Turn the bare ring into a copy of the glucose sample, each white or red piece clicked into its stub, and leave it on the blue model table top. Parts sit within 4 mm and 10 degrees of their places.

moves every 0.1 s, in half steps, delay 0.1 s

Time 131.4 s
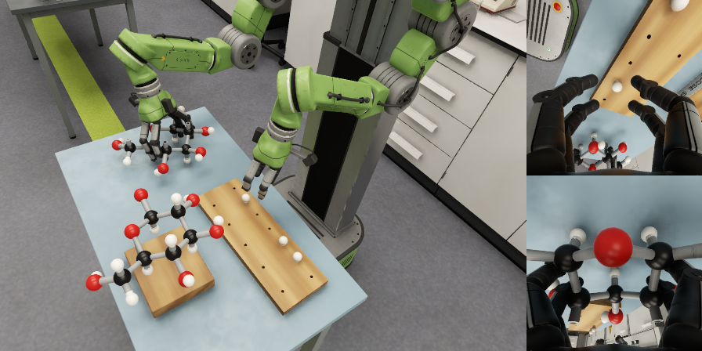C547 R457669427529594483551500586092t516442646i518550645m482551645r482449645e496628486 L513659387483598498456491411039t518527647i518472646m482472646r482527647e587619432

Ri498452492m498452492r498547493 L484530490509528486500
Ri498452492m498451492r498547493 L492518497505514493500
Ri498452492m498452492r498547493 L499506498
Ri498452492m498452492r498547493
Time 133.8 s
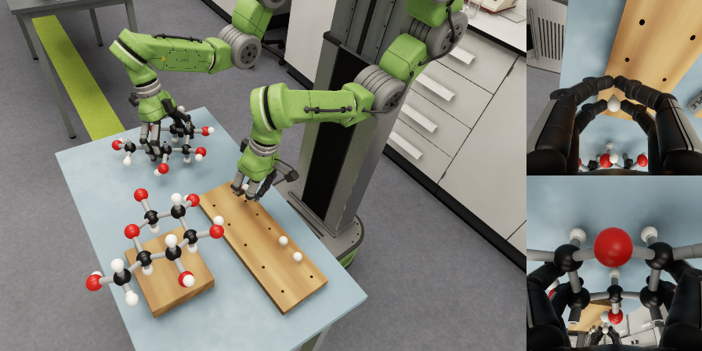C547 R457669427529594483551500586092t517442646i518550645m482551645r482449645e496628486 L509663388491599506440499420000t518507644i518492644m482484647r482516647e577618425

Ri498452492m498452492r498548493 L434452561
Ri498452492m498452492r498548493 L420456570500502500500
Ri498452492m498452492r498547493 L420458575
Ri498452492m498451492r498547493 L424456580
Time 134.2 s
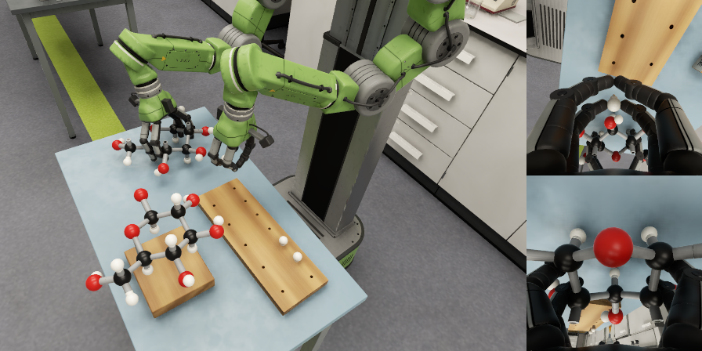C547 R457669427529594483551500586092t517442646i518550645m482551645r482449645e496628486 L494653401492600505439499420000t518507644i518492644m482485647r482516647e569614424

Ri498452492m498451492r498547493 L428456584500500500500
Ri498452492m498452492r498547493 L433460588500502500500
Ri498452492m498452492r498547493 L440464590
Ri498452492m498452492r498547493 L451482583
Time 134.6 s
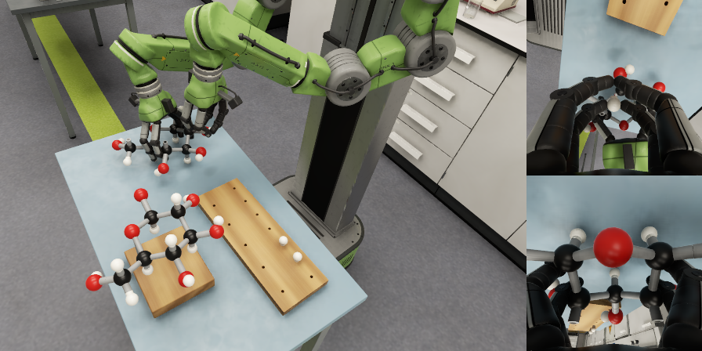C547 R457669427529594483551500586092t517442646i518550645m482551645r482449645e496629486 L478644420492600505439499421000t518507644i518492644m482485647r482516647e556609425

Ri498452492m498452492r498547493 L461504568
Ri498452492m498452492r498547493 L479526540
Ri498452492m498452492r498547493 L493536514
Ri498452492m498452492r498547493 L500524500
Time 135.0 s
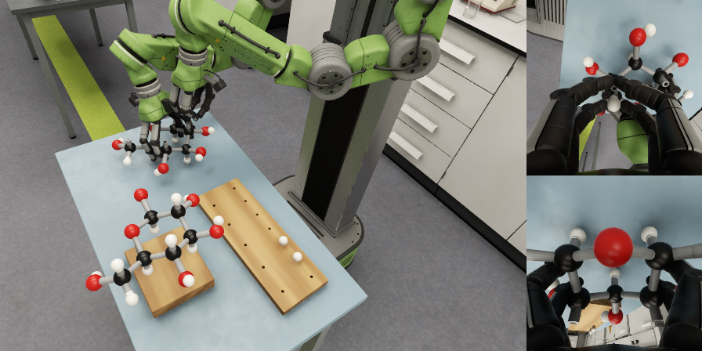C547 R457669427529594483551500586092t517442646i518550645m482551645r482449645e496629486 L470647432492600505439499421000t518507644i518492644m482485647r482516647e548610429

Ri498452492m498452492r498547493
Ri498452492m498452492r498547493 L502500499
Ri498452492m498452492r498547493
Ri498452492m498452492r498548493 L503500500498500501500
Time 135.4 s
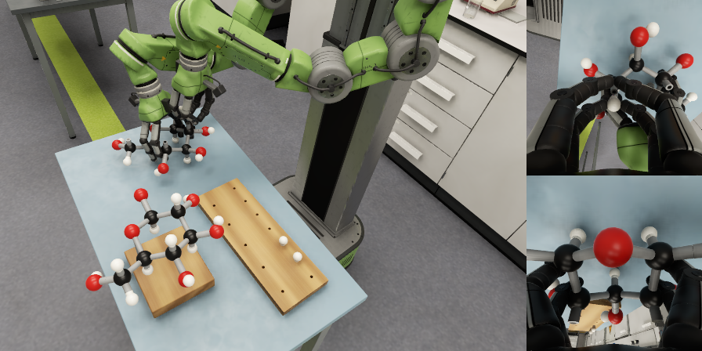C547 R457669427529594483551500586092t517442646i518550645m482551645r482449645e496629486 L470648432492600505439499421000t518507644i518492644m482485647r482516647e548611429

Rt502536499i498452492m498452492r498548493 L503506500498500504500
Ri498452492m498452492r498547493 L503510500498500507500
Ri498452492m498452492r498547493 L503510500498500507500
Ri498452492m498452492r498547493 L503508500
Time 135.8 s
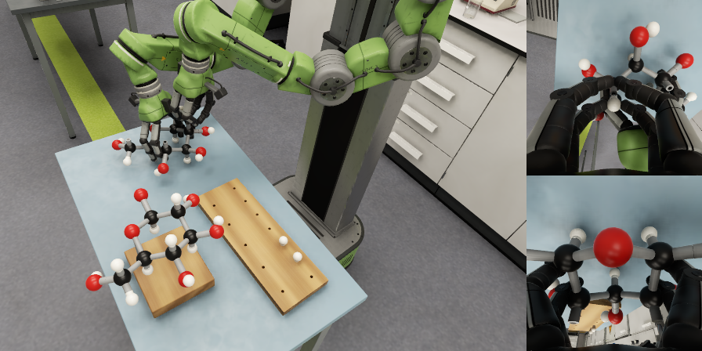C547 R457669427529594483551500586092t517442646i518550645m482551645r482449645e496629486 L470650432488599504439496421000t518507644i518492644m482485647r482516647e550613429

Ri498452492m498452492r498548493 L503508500
Ri498452492m498452492r498548493 L503508500
Ri499452492m499452492r499547493 L503508500
Ri499452492m499452492r499547493 L503506500
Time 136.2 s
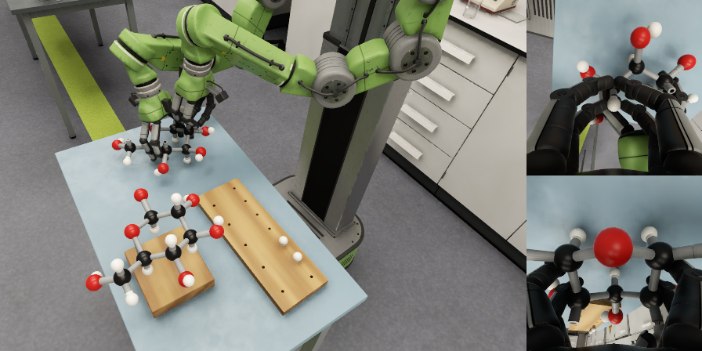C547 R457669427529594483551500586092t517442646i518550645m482551645r482449645e496629486 L470652432488599504439495421000t518507644i518492644m482485647r482516647e551614429

Ri499452492m499452492r499547493
Ri499452492m499452492r499548493
Ri499452492m499452492r499548493
Ri499452492m499452492r499548493
Ri499452492m499452492r499547493 L502502499m500509497
Ri499452492m499452492r499547493 Lt500503501i500498501m500506498r500493498
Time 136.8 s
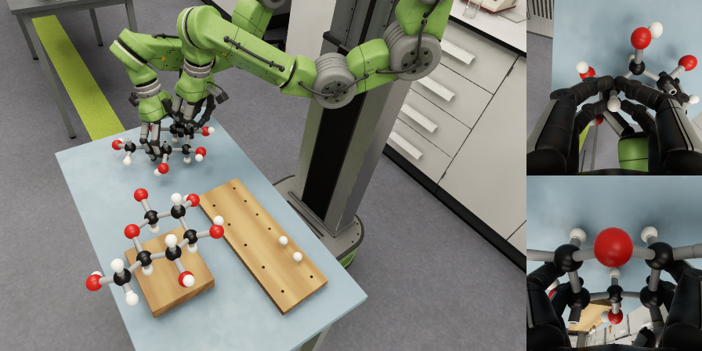C547 R457669427529594483551500586092t517442646i518550645m482551645r482449645e496629486 L470652432487599504439495421000t518507644i518492644m482485647r482516647e551615429

Ri499452492m499452492r499548493 L503502500t500508502i500493502m500501499r500499499
Ri499452492m499452492r499548493 Lt500511502i500490503m500497500r500503500
Ri499452492m499452492r499548493 L503500500t500509502i500491502m500497500r500504500
Ri499452492m499452492r499547493 L500492500t500505501m500497500
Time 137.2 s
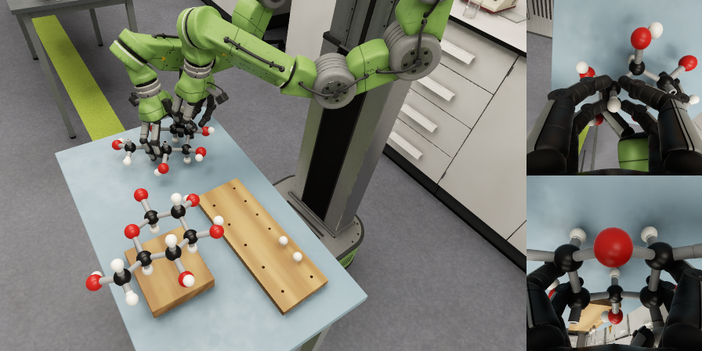C547 R457669427529594483551500586092t517442646i518550645m482551645r482449645e496629486 L470653432487599504439495421011t518514646i518487646m482483647r482517647e551615429

Ri499452492m499452492r499547493 L500482500
Ri499452492m499452492r499548493 L503478500
L503480500
L501486502r500499500
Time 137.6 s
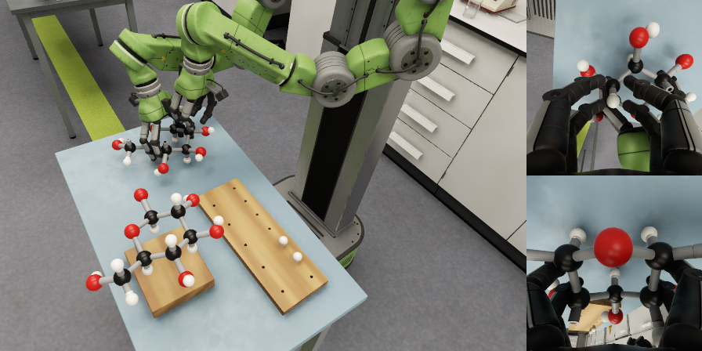C547 R457669427529594483551500586092t517442646i518550645m482551645r482449645e496629486 L470650431488599504439495421021t518518647i518481647m482481647r482520647e551614429

hold
Lm500501500
hold
Lt500496500i500503500m500503500r500497500
Lt500494500i500505500m500505500r500494500
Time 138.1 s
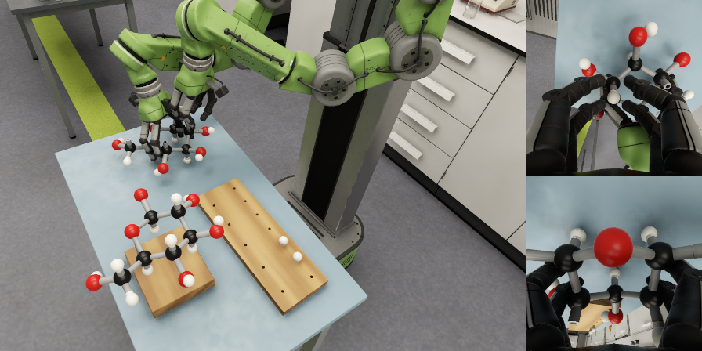C547 R457669427529594483551500586092t517442646i518550645m482551645r482449645e496629486 L470648432488599503439495421021t518518647i518481647m482481647r482519647e550613429

Lt500494500i500505500m500505500
Lt500494500i500505500m500505500r500494500
Lt500494500i500505500m500505500r500494500
Lt500494500i500505500m500505500r500494500
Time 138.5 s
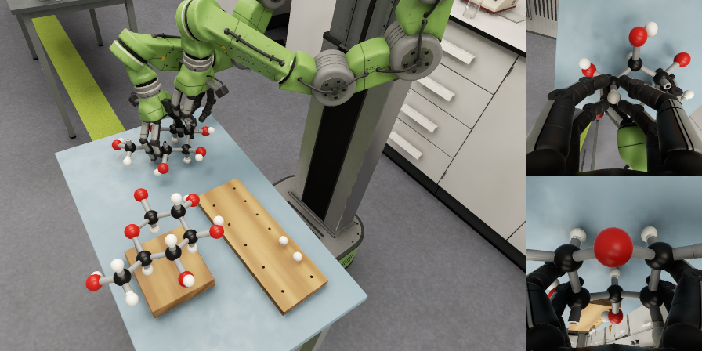C547 R457669427529594483551500586092t517442646i518550645m482551645r482449645e496629486 L470648432488599503439495421008t518511647i518487647m482487647r482512647e550613429

Lt500494500i500506500m500505500r500494500
Li500506500m500505500r500494500
Li500505500m500505500r500499500
L502504499t500497498i500504498m500504498r500495498
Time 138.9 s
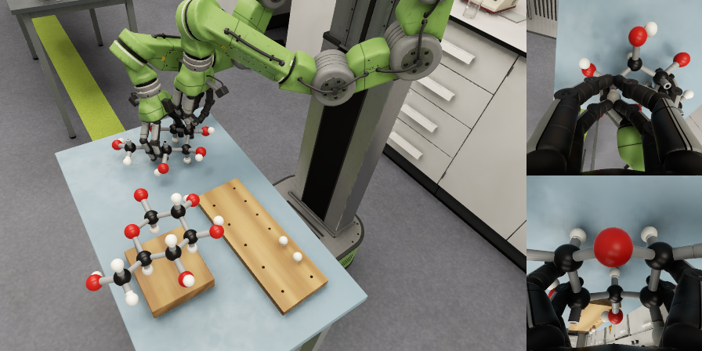C547 R457669427529594483551500586092t517442646i518550645m482551645r482449645e496629486 L470648432487599503439495421000t518505648i518492648m482491647r482507648e550613429

L502510499t500495497i500506496m500505497r500493496
L502514499
L503518500i500505498
L503520500i500505498
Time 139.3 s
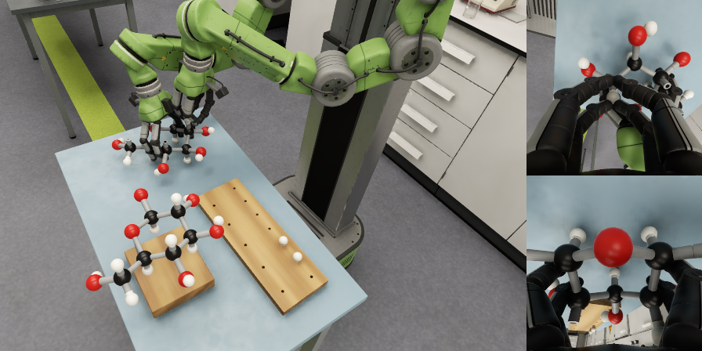C547 R457669427529594483551500586092t517442646i518550645m482551645r482449645e496628486 L470649432487599504439495421000t518504646i518492646m482490646r482507647e550613429

L503522500r500494498
Lt500497499i500505498
hold
L503512500
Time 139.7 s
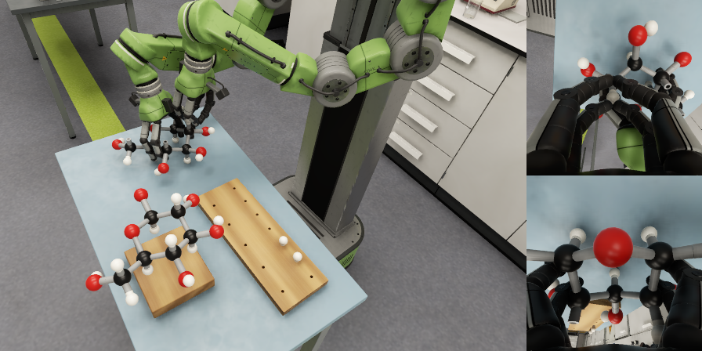C547 R457669427528594483551500586092t517442646i518550645m482551645r482449645e496629486 L470649432486599504439495421000t518505647i518492647m482490646r482507646e551614429

L503504500t500497498
L503498500
L503492500
hold
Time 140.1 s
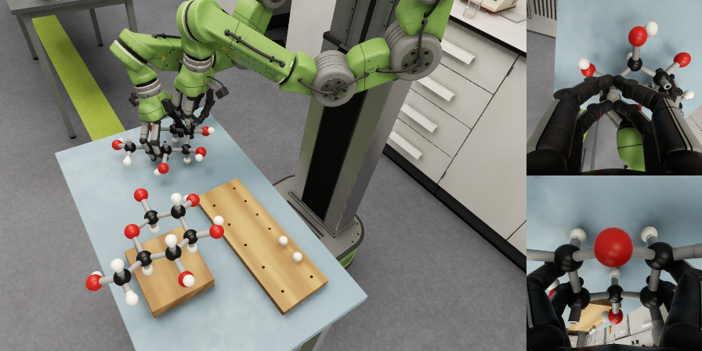C547 R457669427529594483551500586092t517442646i518550645m482551645r482449645e496629486 L470648431487599504439495421000t518505646i518492647m482492646r482506646e550613429

L501496502i500504498
hold
hold
L506482495t500498499
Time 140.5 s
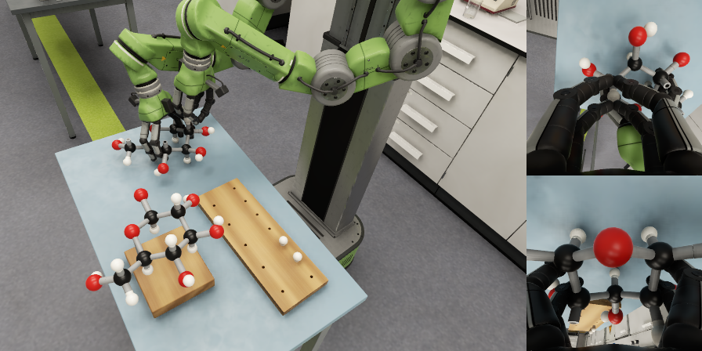C547 R457669427529594483551500586092t517442646i518550645m482551645r482449645e496629486 L470648432488599504439495421000t518505646i518492646m482493646r482505646e550613429

L511468485t500504500i500498499m500498500r500502499
L520470462t500516501i500487501m500488501r500513501
L530478434t500522501i500480501m500481501r500521501
L537486409500498500500t500519500m500483501r500519501
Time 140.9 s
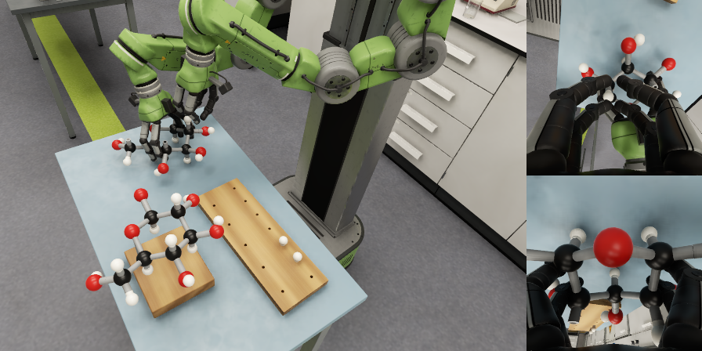C547 R457669427529594483551500586092t517442646i518550645m482551645r482449645e496629486 L473642425487599504439495421012t518514647i518486646m482487646r482512646e551610428

L542494397500496497500t500510499m500489500
L550502393500494497500
L554506392499494498500
L558510393499492498500t500499501e533496479
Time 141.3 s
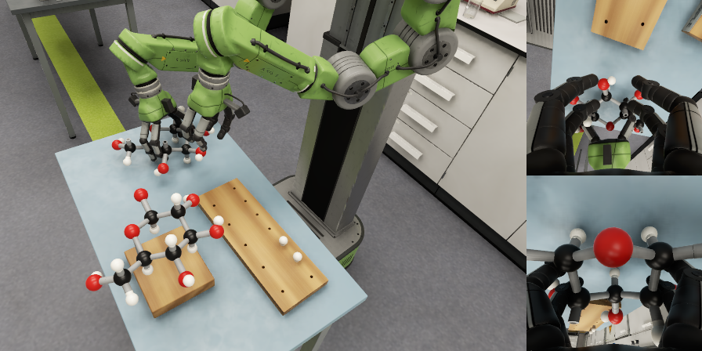C547 R457669427529594483551500586092t517442646i518550645m482551645r482449645e496629486 L483642403488599504441496419040t518528646i518472647m482473647r482527647e558609422

L562514398499490498500e530496482
L568516401499490498500t500499500i500500499
L572518406499488498500
L575520410500486497500
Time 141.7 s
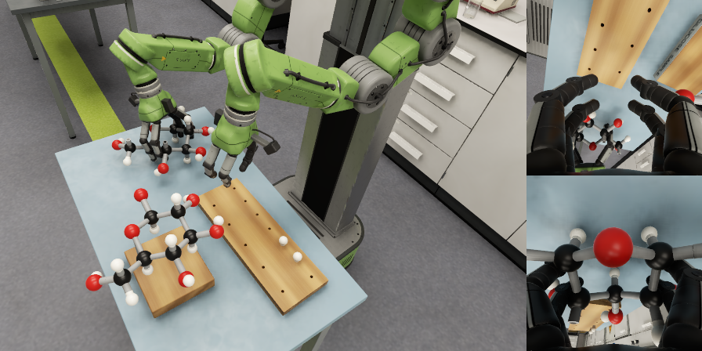C547 R457669427529594483551500586092t517442646i518550645m482551645r482449645e496628486 L500645378488599504448497414039t518527647i518472646m482473647r482527647e566609418

L581522413500484497500
L585524418500482497500
L590528424500482497500
L594534431500484497500
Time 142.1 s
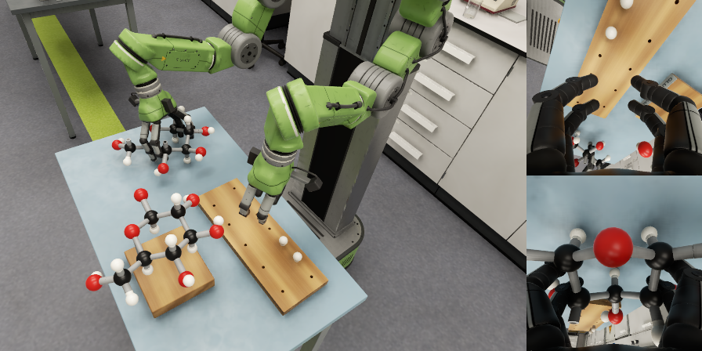C547 R457669427529594483551500586092t517442646i518550645m482551645r482449645e496628486 L516650362488599504458499409039t518527646i518472646m482473647r482527647e570610416

L591538439500484497500
L583540452500486497500
L568542465497490497500
L544542480497494497500
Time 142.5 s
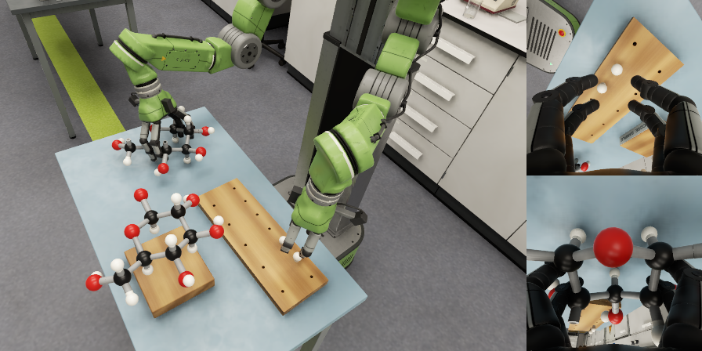C547 R457669427529594483551500586092t517442646i518550645m482551645r482449645e496628486 L535658350489599504468500405039t518527646i518472646m482472647r482527647e575613415

L522538492499496498500
L509522498
L503506500
hold
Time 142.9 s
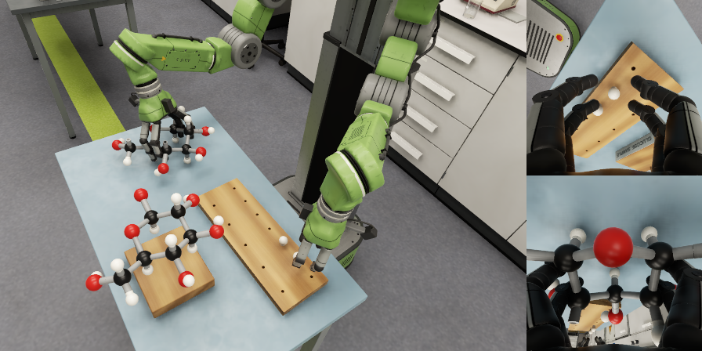C547 R457669427529594483551500586092t517442646i518550645m482551645r482449645e496628486 L539665348490599503470500404039t518527646i518472646m482472647r482527647e576616415

hold
hold
L500522503t500498500i500502500m500503500r500496499
L498542501t500492500i500508500m500508500r500491499
L498534501t500488500i500511500m500512500r500487500
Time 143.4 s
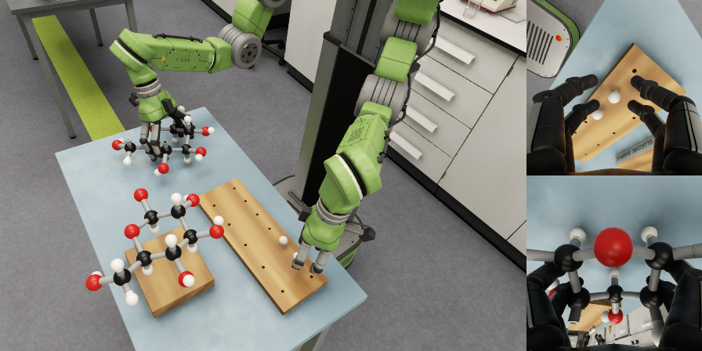C547 R457669427529594483551500586092t517442646i518550645m482551645r482449645e496628486 L539668348490599503471500404037t518526646i518473646m482474647r482526647e576617416

L501512502t500488500i500511500m500512500r500488500
Lt500493500i500511500m500507500r500495500
L501500502t500495500i500504500m500501500r500499500
Li500504500
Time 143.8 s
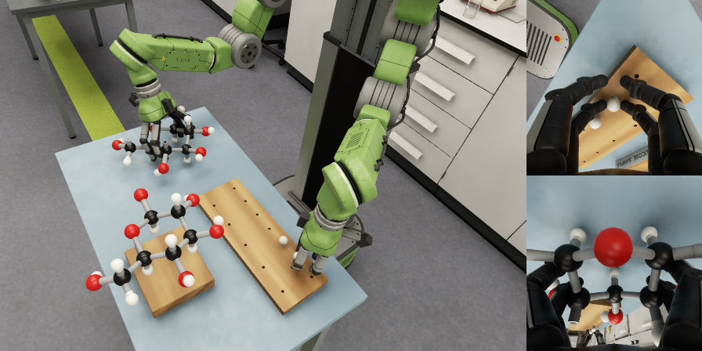C547 R457669427529594483551500586092t517442646i518550645m482551645r482449645e496628486 L539671348490599503471500404012t518514646i518486646m482483647r482516647e577618416

Rt501535499i501452492r501548493 Lt500498499i500502499m500506498r500494498
Lt500496498i500506497m500511496r500490496
Li500506497r500490496
hold
L501498502
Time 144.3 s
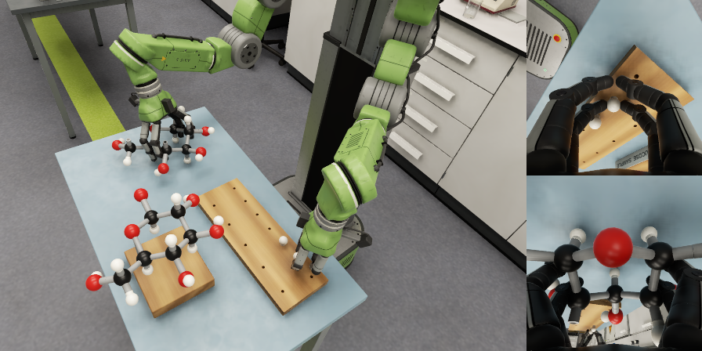C547 R457669427529594483551500586092t516442646i518550645m482551645r482449645e496628486 L539671348490599503471500404001t518509645i518492644m482484647r482515646e577618416

L501494502
L501488502
L500478503
L498466504
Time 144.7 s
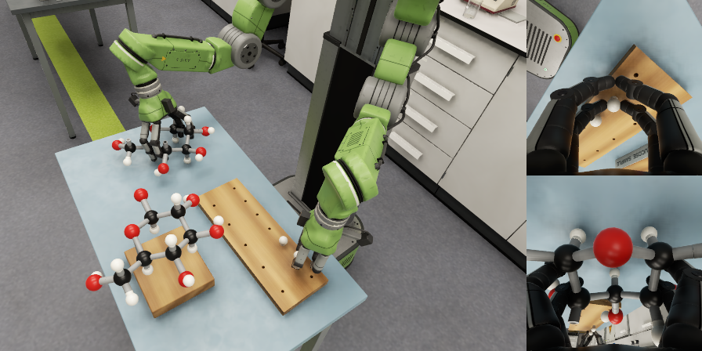C547 R457669427529594483551500586092t516442646i518550645m482551645r482449645e496628486 L539670348490599503471500404000t518508645i518493643m482484647r482515646e577618416

L485452513
L470444529
L449444548502502499500
L431446561502504499500
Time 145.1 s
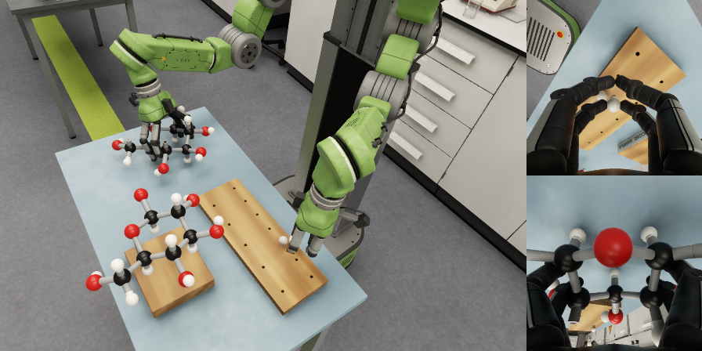C547 R457669427529594483551500586092t516442646i518550645m482551645r482449645e496628486 L532658354490599503470500405000t518508645i518493643m482484647r482515646e576614417

L420452570503506500500
L416458574503506500500
L413462576503504500500
L411466578503504500500
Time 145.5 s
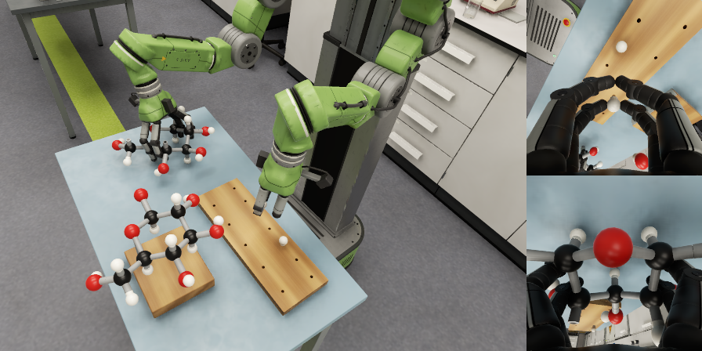C547 R457669427529594483551500586092t516442646i518550645m482551645r482449645e496628486 L513648369491600504467500406000t518508645i518493643m482484647r482515646e571611418

Re500502500 L411470578503504500500e466476501
L411472578503504503500e460476500
L411476581503504503500e455486500
L410478579e445490501
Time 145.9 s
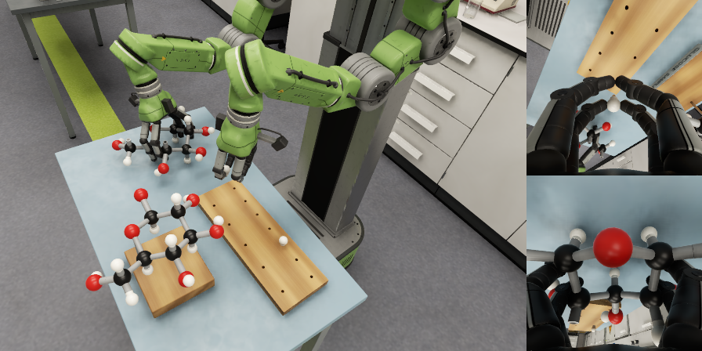C547 R457669427529594483551500586092t516442646i518550645m482551645r482449645e496628486 L496643384491599505464501407000t518508645i518493643m482484647r482515646e565607418

L410482579501502502500
L410484579
L410490579
L411498578
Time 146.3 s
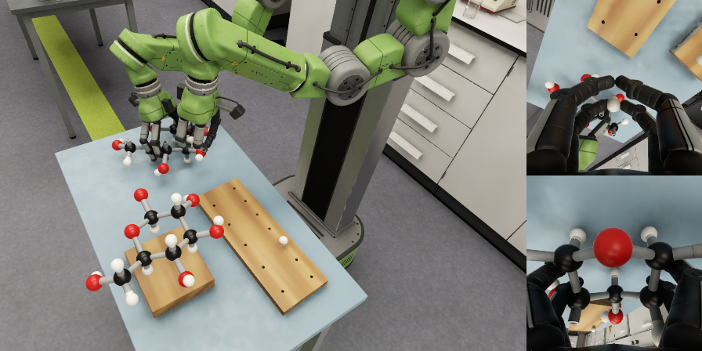C547 R457669427529594483551500586092t516442646i518550645m482551645r482449645e496628486 L476639400491600505463501407000t518508645i518493643m482484647r482515646e552605418

L426514567501502502500
L443528553
L467538529
L489540509
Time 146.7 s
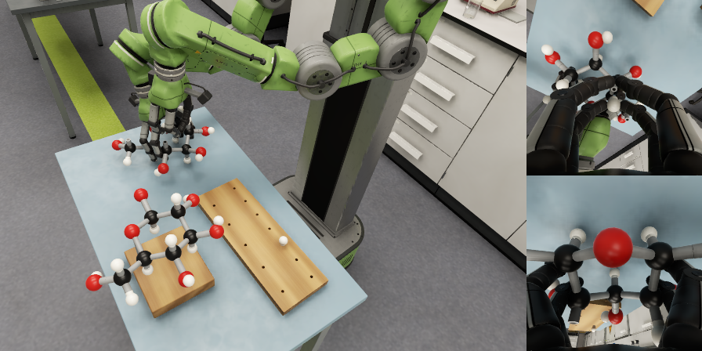C547 R457669427529594483551500586092t516442646i518550645m482551645r482449645e496628486 L460644413492600505462502407000t518508645i518493643m482484647r482515646e539604421

L502526499
hold
hold
hold
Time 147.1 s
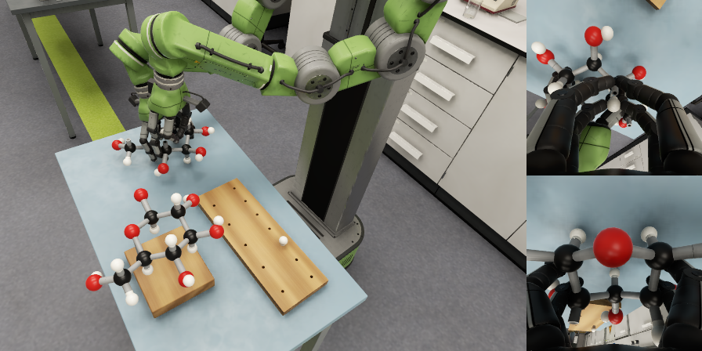C547 R457669427529594483551500586092t516442646i518550645m482551645r482449645e496628486 L460648414491599506462502407000t518508645i518493643m482484647r482515646e539607422

L500504500501500504500
L500508500501500507500
L502508499
L502508499
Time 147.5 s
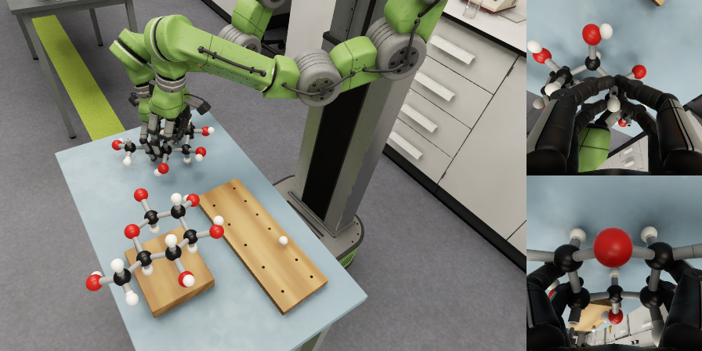C547 R457669427529594483551500586092t516442646i518550645m482551645r482449645e496628486 L459650413488599506462501407000t518508645i518493643m482484647r482515646e540609422

L501508502
L501508502
L503506500
L503506500
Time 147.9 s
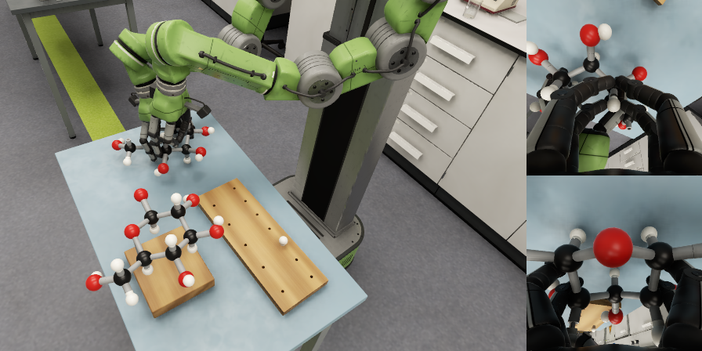C547 R457669427529594483551500586092t516442646i518550645m482551645r482449645e496628486 L459652413488599506462501407000t518508645i518493643m482484647r482515646e540610422

hold
hold
hold
L501500502t500501500i500499500m500509497r500492497
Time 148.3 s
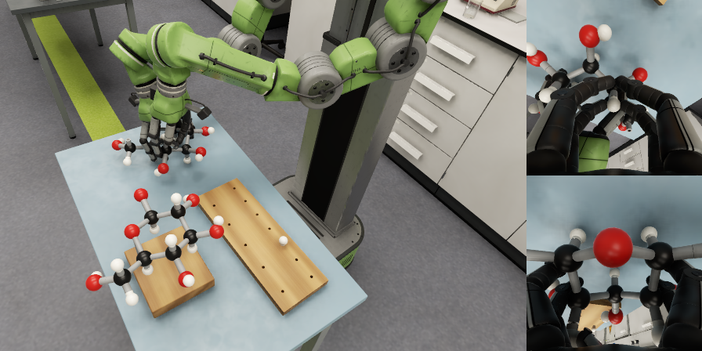C547 R457669427529594483551500586092t516442646i518550645m482551645r482449645e496628486 L459652413488599506462501407000t518508645i518493643m482484647r482515646e541610422

Lt500505501i500495502m500504499r500497499
Lt500509502i500490503m500499500r500502500
L502498499t500509502i500489503m500497500r500504500
L500490500m500497500
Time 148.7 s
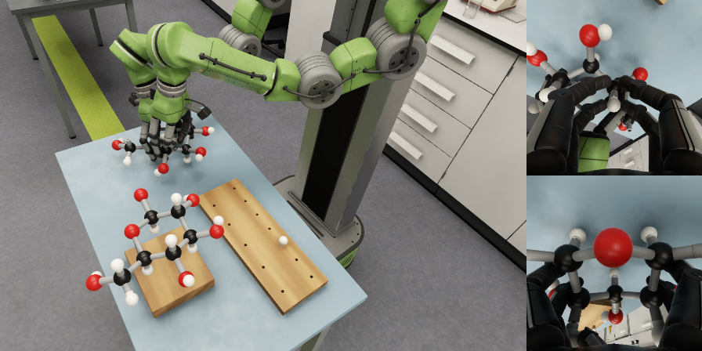C547 R457669427529594483551500586092t516442646i518550645m482551645r482449645e496628486 L459652414488599506462501407012t518515646i518487646m482483647r482517647e541610422

L501482502
L501478502
L503480500
L501486502
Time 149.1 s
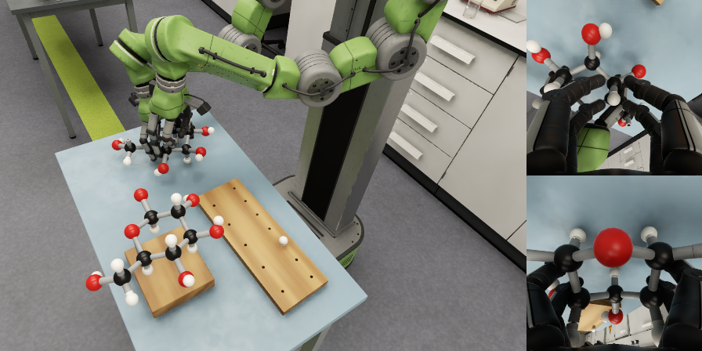C547 R457669427529594483551500586092t516442646i518550645m482551645r482449645e496628486 L459649414488599506462501407021t518519647i518481647m482481647r482519646e540609422

hold
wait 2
Lt500494500i500505500m500506500r500495500
hold
Lt500494500i500505500m500506500
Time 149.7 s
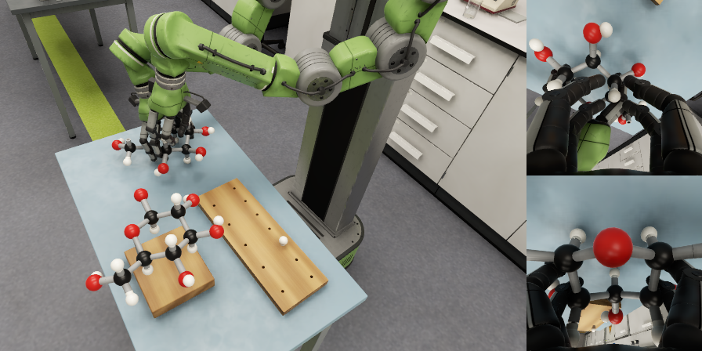C547 R457669427529594483551500586092t516442646i518550645m482551645r482449645e496628486 L459648414488599506462501407020t518517647i518482647m482481647r482519646e540608422

Lt500494500i500505500m500506500r500495500
Lt500494500i500505500m500506500r500495500
Lt500494500i500505500m500506500r500495500
Lt500495500i500506500m500506500r500495500
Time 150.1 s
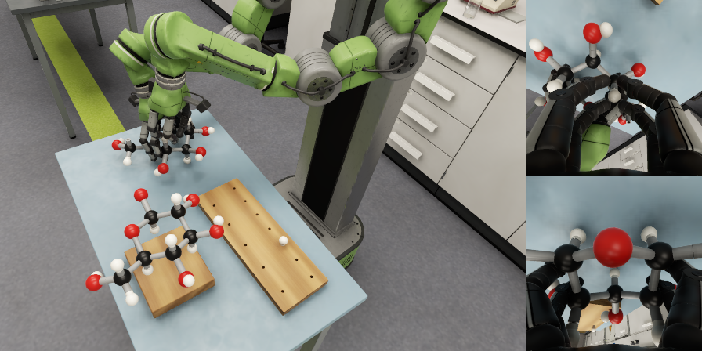C547 R457669427529594483551500586092t516442646i518550645m482551645r482449645e496628486 L459648414488599506462501407005t518509647i518488647m482489647r482513647e540608422

Li500506500m500505500r500495500
L503502500r500495500
L503506500t500497498i500504498m500504498r500497499
L502512499t500494498i500506497m500507497r500495498
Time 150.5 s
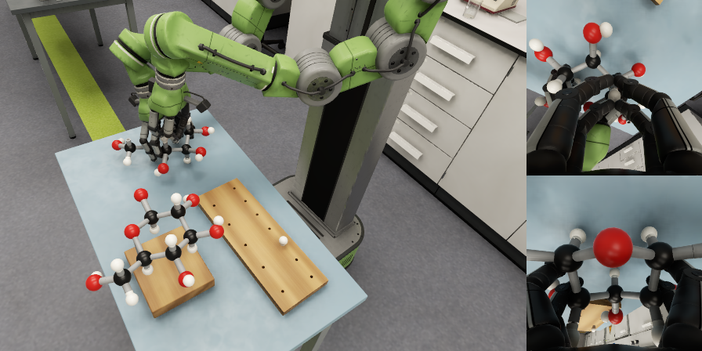C547 R457669427529594483551500586092t516442646i518550645m482551645r482449645e496628486 L459648414488599506462501407000t518506648i518492648m482494648r482508647e540609422

L502516499
L503518500t500495498
L503520500
L503522500r500495498
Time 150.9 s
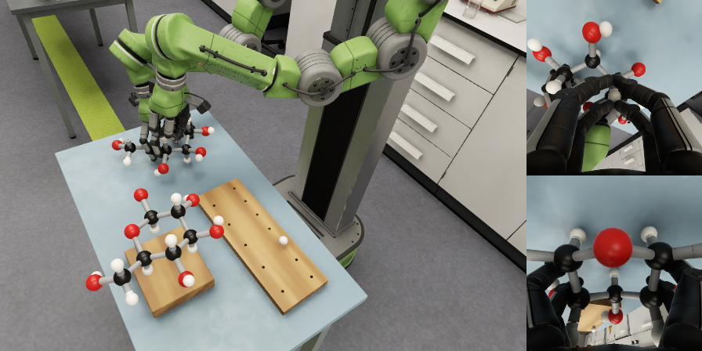C547 R457669427529594484551499586092t516442646i518550645m482551645r482449645e496628485 L459648414487599506462501408000t518504647i518492647m482493647r482508647e540609422

hold
L503516500t500496498
L503508500t500497498
L503500500i500505497
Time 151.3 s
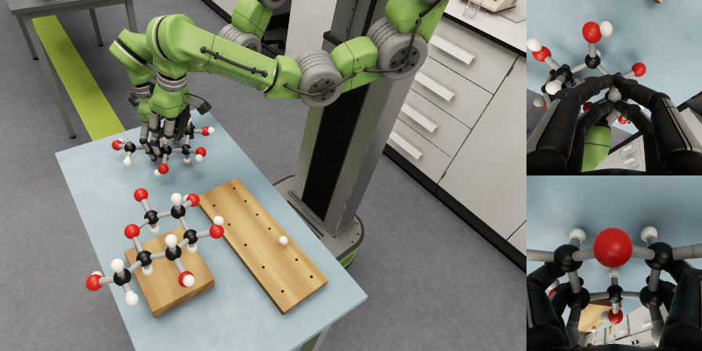C547 R457669427529594484551499586092t516442646i518550645m482551645r482449645e496628485 L459649414486599506462501408000t518504647i518492647m482493647r482508646e540609422

L503494500
L502492499
Li500505498
Lt500497498
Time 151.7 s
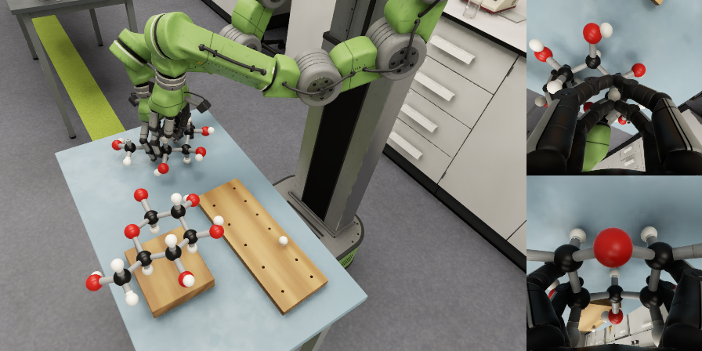C547 R457669427529594483551500586092t516442646i518550645m482551645r482449645e496629486 L459648414488599506462501407000t518505647i518492646m482495647r482507646e540609422

Lr500496498
Li500505498m500505497
L506488500t500500499i500502499m500503498r500498499
L510470496t500510501i500493500m500492500r500507500
L525464480t500520500i500482500m500481500r500517500
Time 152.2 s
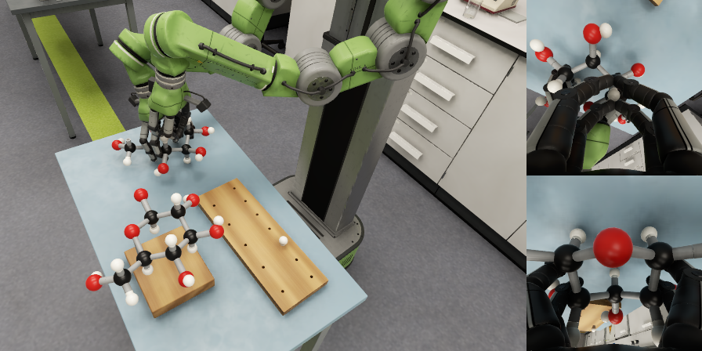C547 R457669427529594483551500586092t516442646i518550645m482551645r482449645e496628486 L460646413488599506462501407000t518506646i518492646m482495646r482508646e540607422

L551472458500504500500t500522500i500479500m500478500r500519500
L571484438499508498500t500514500i500485500
L586496422499514498500m500492500
L594508416497520497500
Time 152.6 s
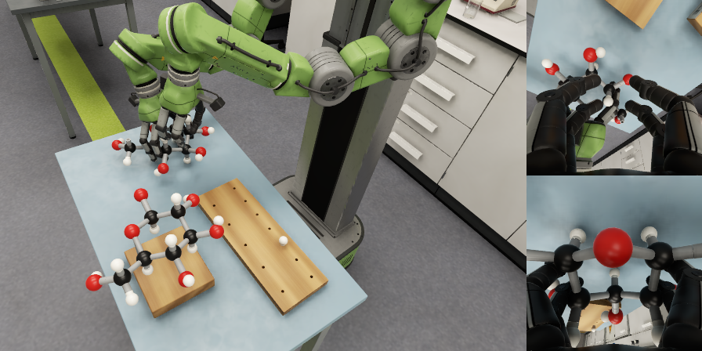C547 R457669427529594483551500586092t516442646i518550645m482551645r482449645e496628486 L472641403488599506458500409039t518528646i518473646m482474646r482526646e550607419

L595514414496526498500
L595520414495536497500t500499500i500501500
L596524416496544495500
L595526417496550495500
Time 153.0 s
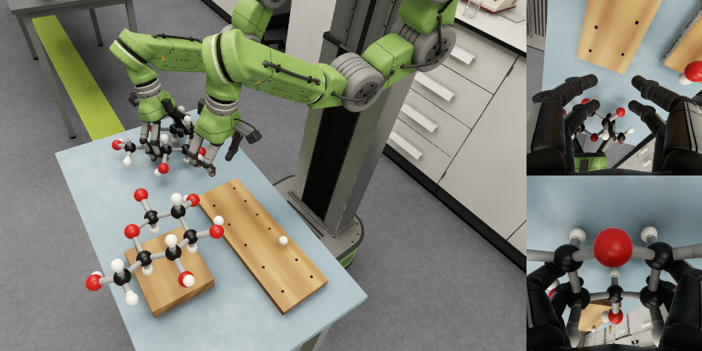C547 R457669427529594483551500586092t516442646i518550645m482551645r482449645e496628486 L490643387489599506442499419041t518528647i518472646m482473646r482527646e561607417

L595530417496556495500
L595534420497560497500
L593540421499560498500e522486489
L586544425499556498500
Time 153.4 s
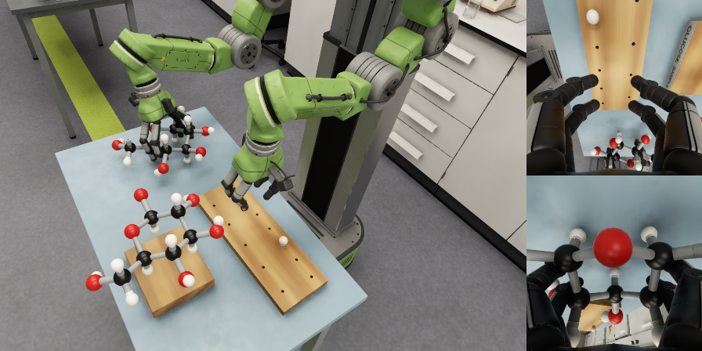C547 R457669427529594483551500586092t516442646i518550645m482551645r482449645e496628486 L513651367495599509411499454039t518527647i518473646m482473646r482528646e570604415

L572548437499546498500
L552550457499534498500
L530548476499522498500
L512534489499510498500
